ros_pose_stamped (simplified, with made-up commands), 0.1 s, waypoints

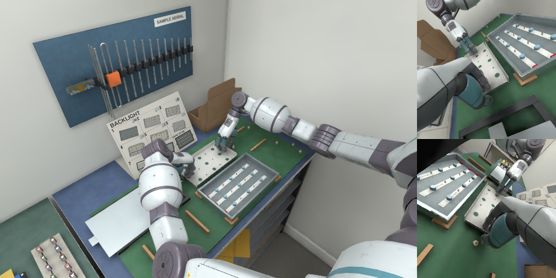R 774 -325 883, 0 0 -100, 0 100 0, 19, tips 21 38 154, 30 77 154, 6 78 155. L 776 -37 881, 0 -1 -100, 0 100 -1, 19, tips 22 -38 154, 30 -77 155, 6 -78 155. Base. Camera 162 448 1783, 52 -54 -65, -71 -70 1
right_pose: {position: {x: 0.7735, y: -0.3246, z: 0.8828}, orientation: {x: 0.000, y: 1.000, z: 0.002, w: 0.001}}
right_gripper: {position: 0.0187}
right_thumb: {thumb_x: 0.0214, thumb_y: 0.0383, thumb_z: 0.1536}
right_index: {index_x: 0.0296, index_y: 0.0771, index_z: 0.1545}
right_middle: {middle_x: 0.0056, middle_y: 0.0776, middle_z: 0.1546}
left_pose: {position: {x: 0.7757, y: -0.0372, z: 0.8815}, orientation: {x: -0.002, y: -1.000, z: 0.003, w: 0.000}}
left_gripper: {position: 0.0190}
left_thumb: {thumb_x: 0.0216, thumb_y: -0.0380, thumb_z: 0.1537}
left_index: {index_x: 0.0299, index_y: -0.0771, index_z: 0.1545}
left_middle: {middle_x: 0.0060, middle_y: -0.0776, middle_z: 0.1547}
base: {forward: 0.0000, left: 0.0000, turn_left: 0.000}

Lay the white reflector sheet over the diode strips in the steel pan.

right_pose: {position: {x: 0.7734, y: -0.3251, z: 0.8829}, orientation: {x: 0.001, y: 1.000, z: 0.001, w: 0.000}}
right_gripper: {position: 0.0181}
right_thumb: {thumb_x: 0.0214, thumb_y: 0.0391, thumb_z: 0.1531}
right_index: {index_x: 0.0296, index_y: 0.0764, index_z: 0.1544}
right_middle: {middle_x: 0.0056, middle_y: 0.0778, middle_z: 0.1549}
left_pose: {position: {x: 0.7752, y: -0.0374, z: 0.8820}, orientation: {x: 0.001, y: -1.000, z: 0.006, w: 0.000}}
left_gripper: {position: 0.0185}
left_thumb: {thumb_x: 0.0216, thumb_y: -0.0396, thumb_z: 0.1537}
left_index: {index_x: 0.0299, index_y: -0.0765, index_z: 0.1545}
left_middle: {middle_x: 0.0060, middle_y: -0.0773, middle_z: 0.1542}
base: {forward: 0.0001, left: -0.0002, turn_left: 0.000}
